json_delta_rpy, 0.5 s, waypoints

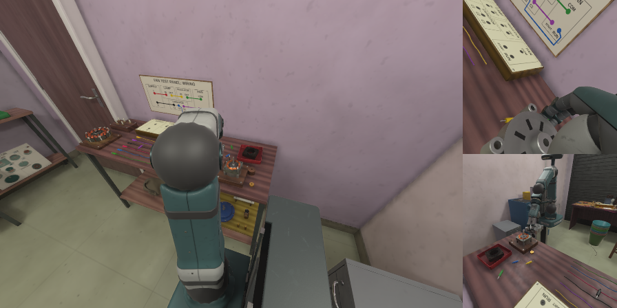R 238 -476 177, 1 0 -100, 32 -95 0, 82, tips 16 -1 125, 21 96 125, 4 96 125. Base. Head -72 39. Camera -34 91 650, 24 -74 -63, -95 -31 0

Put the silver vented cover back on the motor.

{"arm": {"position": {"x": -90.4, "y": -19.8, "z": -20.9}, "rotation": {"roll": 0.2, "pitch": 0.5, "yaw": -9.9}, "grip": 0.70, "thumb": {"thumb_x": 0.7, "thumb_y": 21.1, "thumb_z": 0.4}, "index": {"index_x": -0.7, "index_y": -13.8, "index_z": 1.3}, "middle": {"middle_x": 0.4, "middle_y": -6.1, "middle_z": 0.1}}}
